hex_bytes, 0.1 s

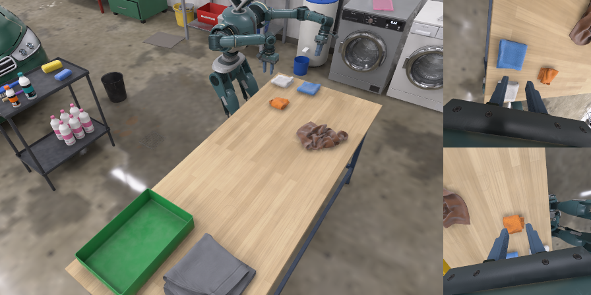R 234 1051 1737, 1 100 -1, -81 1 59, 34. L 596 1102 2015, -22 93 -31, -55 -38 -75, 34. Base. Camera 1350, -3 69 72, 100 4 0

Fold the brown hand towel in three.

800800800800800800B06800800800800800800AFB8187BE800
